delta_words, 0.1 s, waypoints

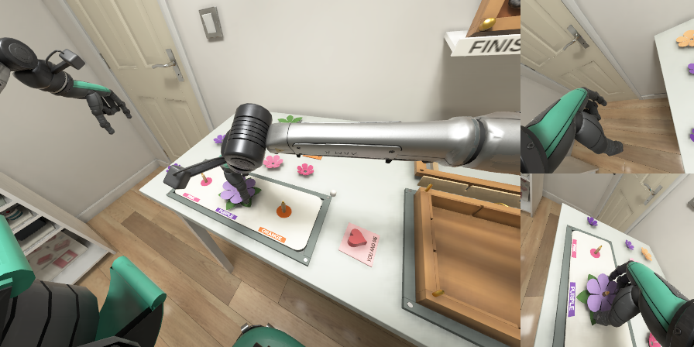R -100 308 279, -2 100 3, -50 -3 87, 42, tips 15 8 124, 15 85 125, 6 44 70, -10 41 62, -21 39 56. L -468 190 496, 1 100 1, 0 1 -100, 55, tips 15 1 124, 15 -94 126, 6 -44 74, -10 -40 66, -21 -39 59. Base. Head 31 30. Camera 1164, -10 69 72, 99 15 0

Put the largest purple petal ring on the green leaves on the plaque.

R right 0 close 4t500502500i500497500m500500500r500499501l501500501 L right 0 tipaway 0 open 1t500500500i500499500m500500500r500499500l500500499 B500500500
